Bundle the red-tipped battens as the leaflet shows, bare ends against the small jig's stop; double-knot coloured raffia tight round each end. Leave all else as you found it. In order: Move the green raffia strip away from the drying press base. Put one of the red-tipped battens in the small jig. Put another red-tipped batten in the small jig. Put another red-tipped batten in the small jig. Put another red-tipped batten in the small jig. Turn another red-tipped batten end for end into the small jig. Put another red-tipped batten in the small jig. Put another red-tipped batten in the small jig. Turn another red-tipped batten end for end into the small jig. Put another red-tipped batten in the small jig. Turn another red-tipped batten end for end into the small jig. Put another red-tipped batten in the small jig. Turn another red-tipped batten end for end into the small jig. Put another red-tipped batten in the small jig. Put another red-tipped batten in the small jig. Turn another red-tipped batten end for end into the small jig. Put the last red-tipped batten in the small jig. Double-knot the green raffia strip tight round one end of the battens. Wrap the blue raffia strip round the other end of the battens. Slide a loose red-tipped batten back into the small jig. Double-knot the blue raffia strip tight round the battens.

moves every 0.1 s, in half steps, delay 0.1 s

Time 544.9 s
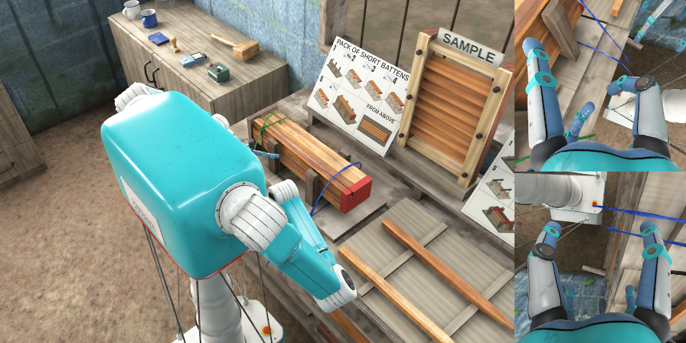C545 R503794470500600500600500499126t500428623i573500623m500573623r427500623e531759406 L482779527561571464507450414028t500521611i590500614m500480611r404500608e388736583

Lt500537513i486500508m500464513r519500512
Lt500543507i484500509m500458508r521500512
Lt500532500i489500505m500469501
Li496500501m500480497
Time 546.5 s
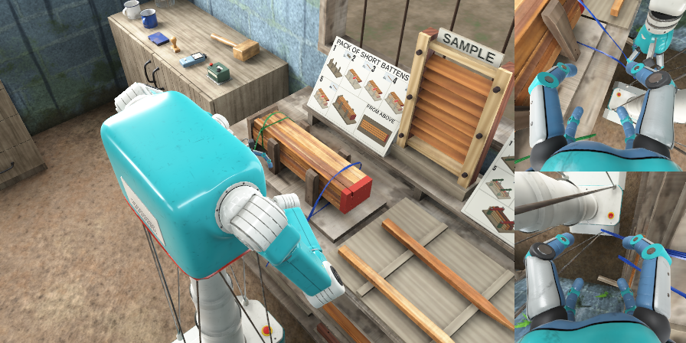C545 R495819476482598491598517489088t500447623i546500623m500548623r453500623e525763411 L482779527561571464507450414087t500553623i548500623m500452623r453500623e388736583

Rt500509500i488500500m500488500r512500500 Lt500492500i488500500m500512500r512500500
Rt500509500i488500500m500488500r512500500 Lt500492500i488500500m500512500r512500500
Rt500511500i488500500m500488500r512500500 Lt500489500i487500500m500513500r512500500
Rt500512500i495500500m500494500r505500500 Lt500488500i494500500m500506500r506500500
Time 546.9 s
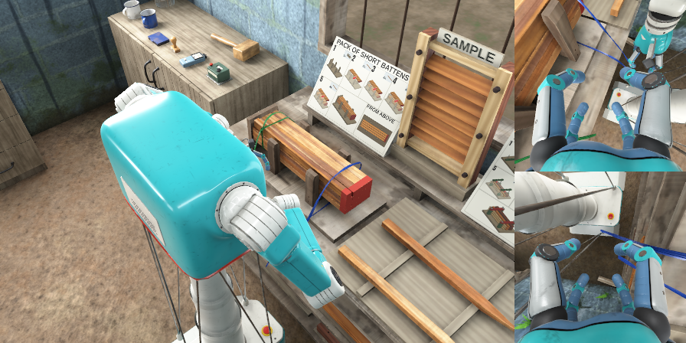C545 R495819476482598491598517489064t500457623i533500623m500535624r467500623e525763411 L482779527561571464507450414064t500543623i535500624m500465624r467500623e388736583

Rt500512500i495500500m500494500r505500500 Lt500488500i494500500m500506500r505500500
Rt500507500i498500500m500498500 Lt500491500i498500500m500502500r501500500
Rt500503499i491500498m500491498r509500498 Lt500497499i491500498m500509498r508500498
Rt500505500i499500500m500498500r501500500 Lt500498500i498500500m500502500r501500500
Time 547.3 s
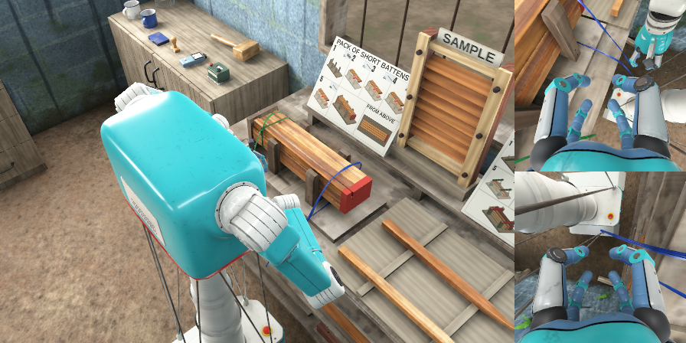C545 R495819476482598491598517489043t500470623i526500623m500527624r474500623e525763411 L482779527561571464507450414042t500529623i527500624m500473624r474500623e388736583

R497502503t500504499i496500498m500495498r504500498 Lt500498500i497500499m500503499r503500499
R492516515503500501500t500504500i503500500m500502500r497500500 Lt500494499i495500498m500506498r505500498
R488530527 Lt500497500i501500500m500498500r498500500
R490536533503502501500i503500501r497500501
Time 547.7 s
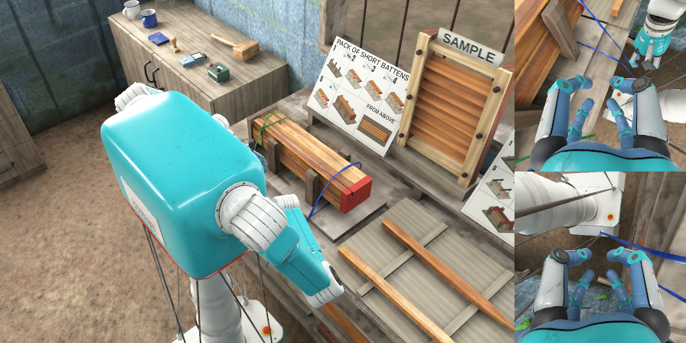C545 R495820476481598492598518489035t500474623i522500622m500523622r478500622e524763412 L482779527561571464507450414036t500527623i523500623m500477623r477500623e388736583

R497536530503502501500m500501501
R511534528503500501500 Lr498500501
R517528522
R512516511
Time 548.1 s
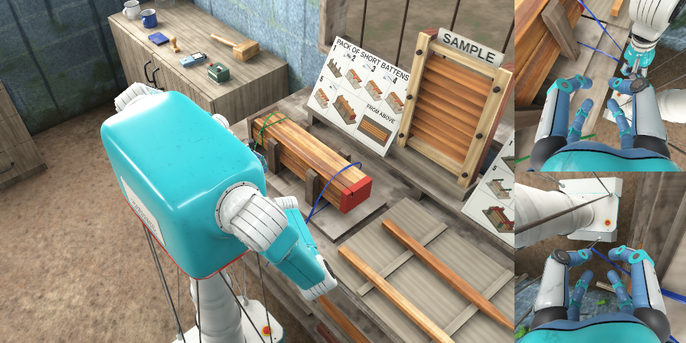C545 R494828483480598493597519488036t500476623i525500623m500525623r475500623e521764418 L482779527561571464507450414035t500525623i524500623m500476623r476500623e388736583

hold
hold
R501500502
R502504506
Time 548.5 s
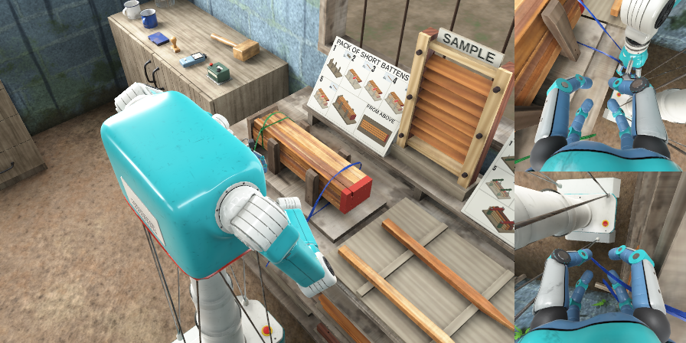C545 R496831485480598494597519489036t500476623i525500623m500525623r475500623e521764419 L482779527561571464507450414036t500525623i524500623m500475623r475500623e388736583

R502504506
hold
R499498498
hold
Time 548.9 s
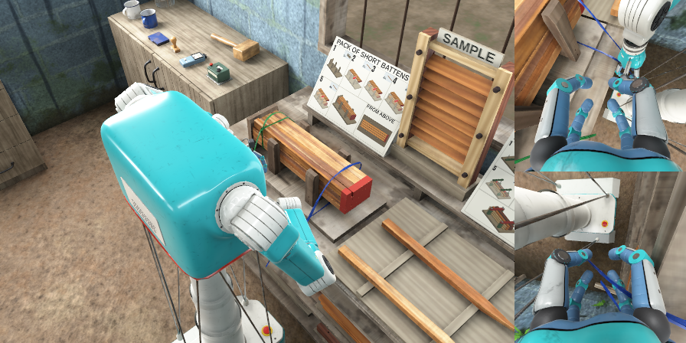C545 R497832486480598494597519488036t500476623i525500623m500525623r475500623e521764420 L482779527561571464507450414036t500525623i524500623m500475623r475500623e388736583

Rt500504500i496500500m500495500r504500500
hold
Rt500504500i495500500m500494500r505500500
Rt500504500i495500500m500494500r505500500
Rt500504500i495500500m500494500r505500500
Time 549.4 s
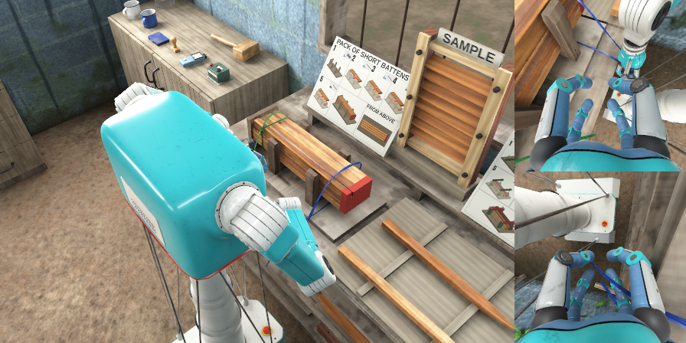C545 R496832486480598494597519488027t500480623i521500623m500520623r479500623e521764420 L482779527561571464507450414036t500525623i524500623m500475623r475500623e388736583

Rt500504500i495500500m500494500r505500500
Rt500504500i495500500m500494499r505500500
Rt500504500i495500500m500494499r505500500
Rt500504500i495500500m500494500r505500500
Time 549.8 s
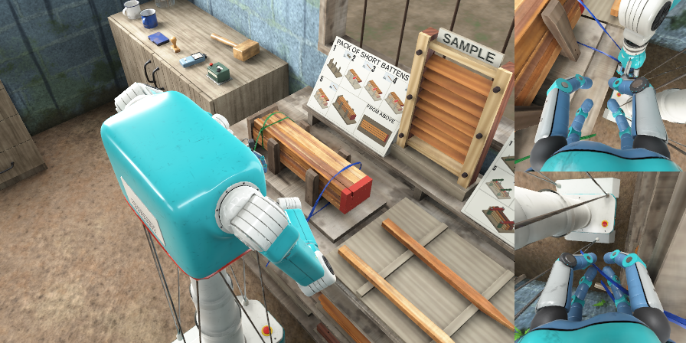C545 R496832486480598494597519488015t500485623i515500623m500513623r485500623e521764420 L482779527561571464507450414036t500525623i524500623m500475623r475500623e388736583

Rt500504500i495500500m500495500r505500500
Rt500504500i495500500m500495500r505500500
Rt500505500i495500500m500494500r506500500
Rt500505500i494500500m500495500r506500500
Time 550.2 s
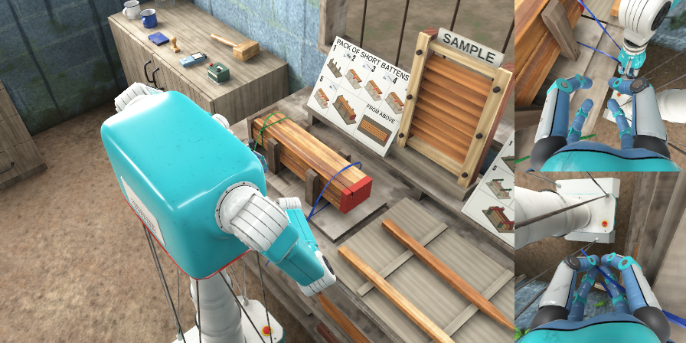C545 R497832486480598494597519488005t500489623i510500623m500508623r490500624e521764420 L482779527561571464507450414036t500525623i524500623m500475623r475500623e388736583

Rt500505500i494500500m500493502r507500500
Rt500506499i492500500m500492500r509500500
Rt500507499i491500500r510500500
Rt500508499i490500499r510500499
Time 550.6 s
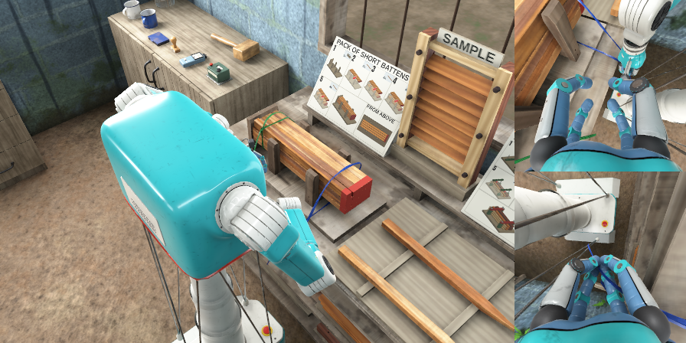C545 R497832486480598494597519488002t500492625i508500625m500507628r492500626e521764420 L482779527561571464507450414036t500525623i524500623m500475623r475500623e388736583

Rt500509498
Rt500508495i488500495m500488495r513500494
Rt500514491i478500489m500478489r523500488
Rt500519488i470500483m500470483r530500483
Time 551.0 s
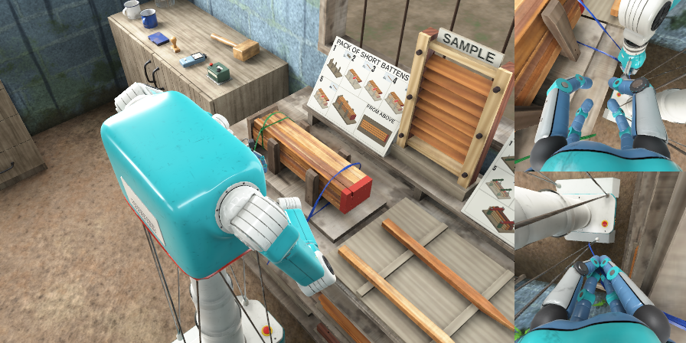C545 R497832486480598494597519488000t500493626i507500628m500506628r493500628e521764420 L482779527561571464507450414036t500525623i524500623m500475623r475500623e388736583

Ri469500482m500469482r531500482
Rt500519489
Rt500518489
hold
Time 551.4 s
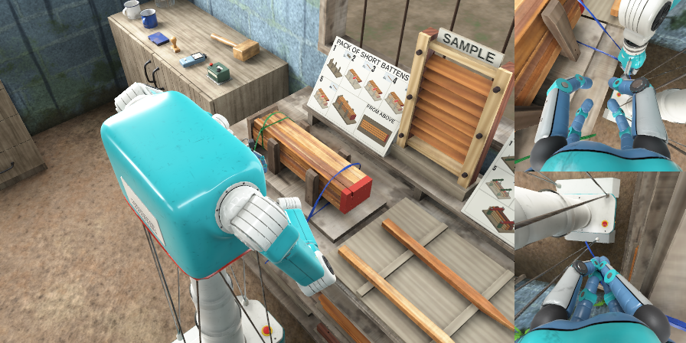C545 R496832486480598494597519488000t500495625i505500627m500506628r495500627e521764420 L482779527561571464507450414036t500525623i524500623m500475623r475500623e388736583

hold
hold
hold
hold
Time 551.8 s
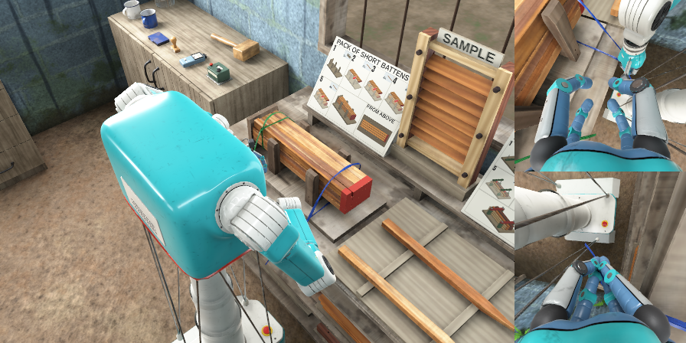C545 R496832486480598494597519488000t500494625i505500627m500506628r495500627e521764420 L482779527561571464507450414036t500525623i524500623m500475623r475500623e388736583

hold
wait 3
R494476496499498496500
R488454489496494493500e513494502
R484436484493490492500
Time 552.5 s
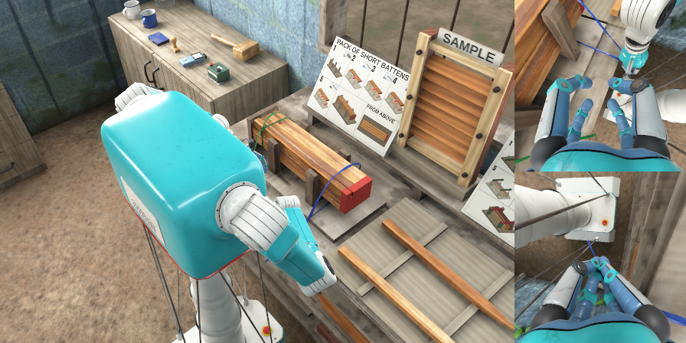C545 R496829485482598493598517489000t500494625i505500627m500506628r495500627e521764420 L482779527561571464507450414036t500525623i524500623m500475623r475500623e388736583

R484422482493488492500
R487416479496484495500
R491414480499480498500e527484506
R500418487498470501500e546468525
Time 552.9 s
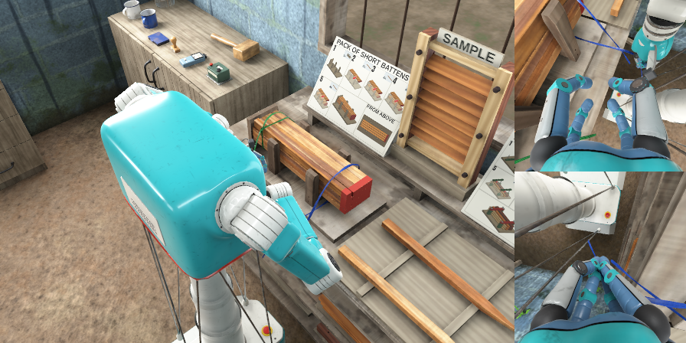C545 R493815482487598488599513498000t500494625i505500627m500506628r495500627e525762420 L482779527561571464507450414036t500525623i524500623m500475623r475500623e388736583

R506424498496462501500e562450547
R513434508494456502500e566436561
R519442515493452504500e561426566
R522446516490450503500e556420568
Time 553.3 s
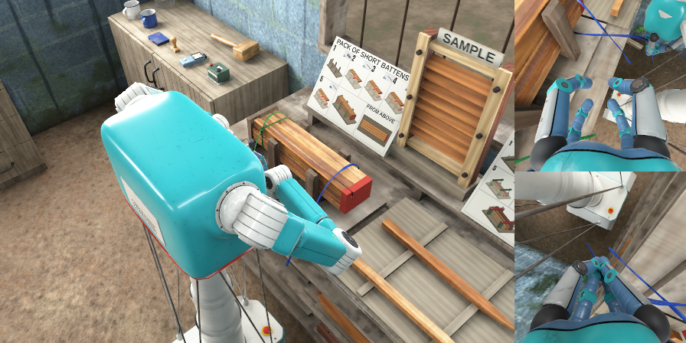C545 R495797482491598482595514529000t500494625i505500627m500506628r495500627e537752429 L482779527561571464507450414036t500525623i524500623m500475623r475500623e388736583

R520446517492450502500e546416565
R521452514496450501500e541414554
R524460509498450501500e536418541
R526472502503452501500e530438520
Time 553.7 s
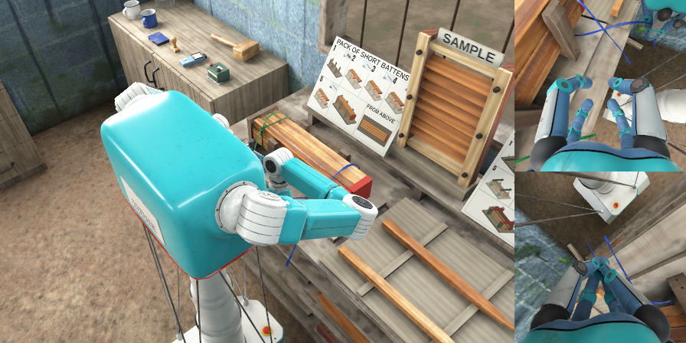C545 R500787485498597476577517561000t500495625i505500627m500506628r495500627e548734442 L482779527561571464507450414036t500525623i524500623m500475623r475500623e388735583

R529480499509452501500
R530484497511452503500
R532486494509452503500
R532486496509450503500
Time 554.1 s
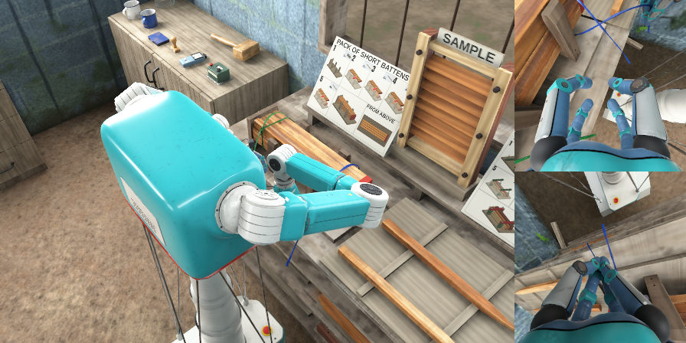C545 R507783485504598483550513586000t500495625i505500627m500506628r495500627e554723443 L482779527561571464507450414036t500525623i524500623m500475623r475500623e388736583

R530486497509450503500
R530486495508452506500
R532486494509452508500
R532486496509450508500e521482462
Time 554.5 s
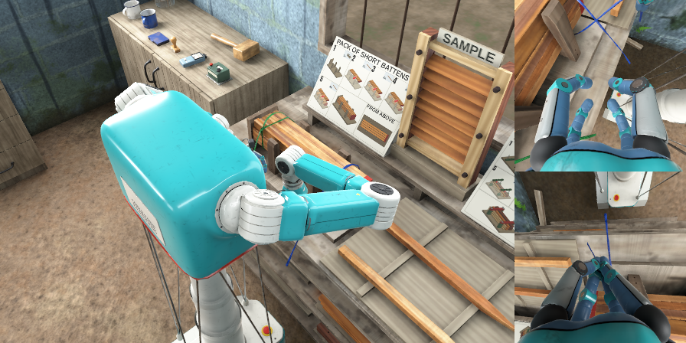C545 R514780484506599491514508599000t500495625i505500627m500506628r495500627e559717437 L482779527561571464507450414036t500525623i524500623m500475623r475500623e388736583

R530486497506450506500e519484462
R530486497507452508500
R533486498507452508500 L501498497
R535490499509452508500 L518506490496498493500
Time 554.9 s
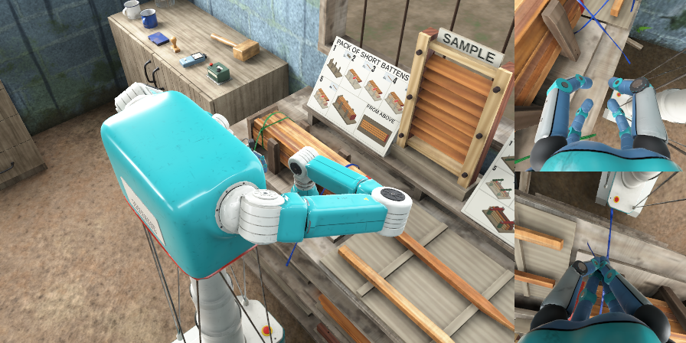C545 R521777483502600499477501597000t500495625i505500627m500506628r495500627e563713429 L482779527561571464507450414036t500525623i524500623m500475623r475500623e388736583

R536494501511452509500 L537512484491494484500
R537496503516452510500 L546516481489492478500e508546466
R537498503518452509500 L546516481491492478500e509546463
R537498503517452507500 L546516481491492480500e510548459
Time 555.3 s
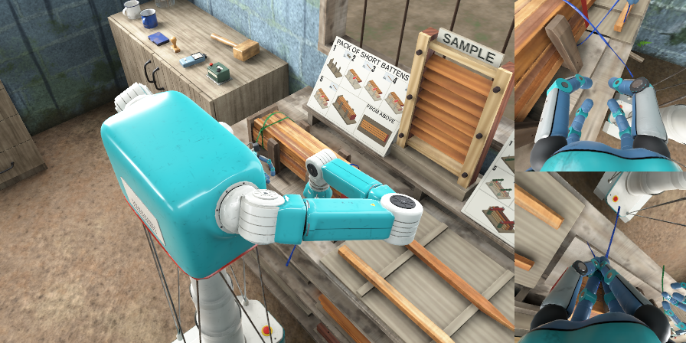C545 R529777484494599508444490582000t500495625i505500627m500506628r495500627e566708419 L491782523570560462504444418036t500525623i524500623m500475623r475500623e389742578

R537498503516454505500 L546516481491492480500e511548456
R539498502518454505500 L546516481489492478500e512544454
R535498504520456504500 L543514482489492480500e513540456
R521498501513472502500 L525508488494494489500e508524472
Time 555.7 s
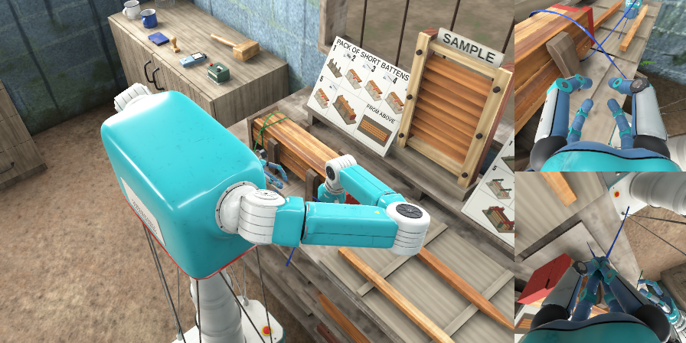C545 R537777485486597518420478556000t500495625i505500627m500506628r495500627e568705411 L501786519581546463500437423036t500525623i524500623m500475623r475500623e392752569

L507502496499498496500
hold
hold
hold
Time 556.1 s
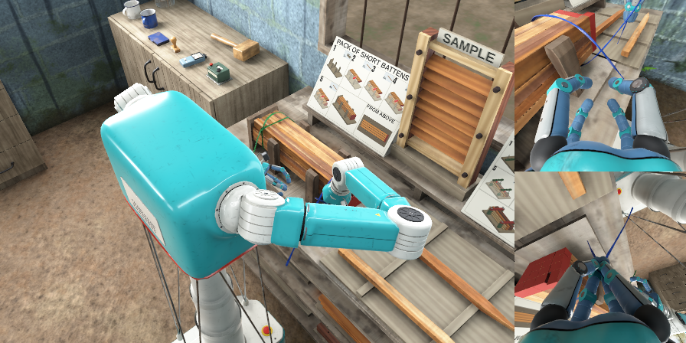C545 R539777485483597520416476549000t500495625i505500627m500506628r495500627e568705408 L503787518583542463499436423036t500525623i524500623m500475623r475500623e393755566

hold
hold
hold
R503502501508510506500
R507506502517518513500
